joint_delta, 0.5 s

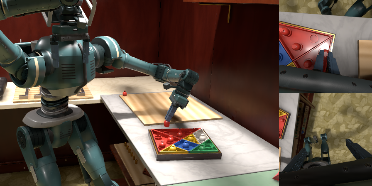R joints 153 46 -118 104 -46 100 -128, 356 -218 399, 0 0 -100, 0 -100 0, 110. L joints 53 55 -49 96 -84 104 -95, 413 266 94, -28 -32 -91, -74 68 -1, 11. Torso joints 366. Base. Camera 1242 -884 600, -63 73 -27, 75 66 3

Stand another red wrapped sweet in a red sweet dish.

L492493475488486470480489 B500500500
